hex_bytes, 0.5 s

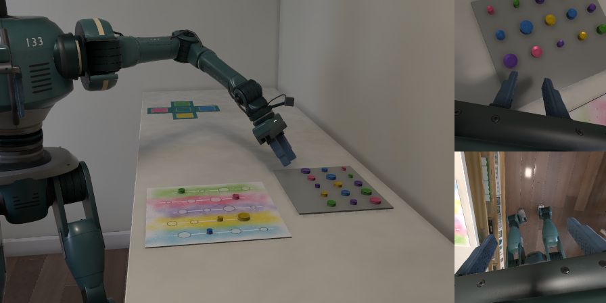R -446 229 880, 0 100 0, -90 0 -44, 110. L 166 457 1264, 52 82 -24, -42 0 -91, 39. Base. Camera 510, 0 33 95, 100 0 0

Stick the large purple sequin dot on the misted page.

80080080080080080000094D6359519B67F45A2A53800800800
